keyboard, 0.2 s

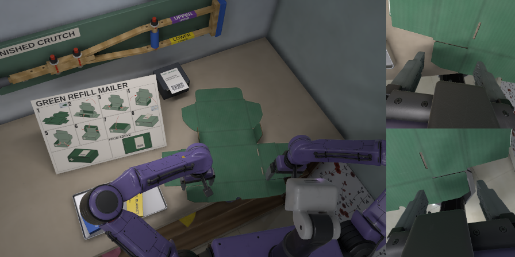R 408 1248 566, -6 100 0, 100 6 5, 86. L 101 1247 527, 5 100 2, 98 -6 19, 86. Base. Camera 2110, 6 85 52, 100 -7 0

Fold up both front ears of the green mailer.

-
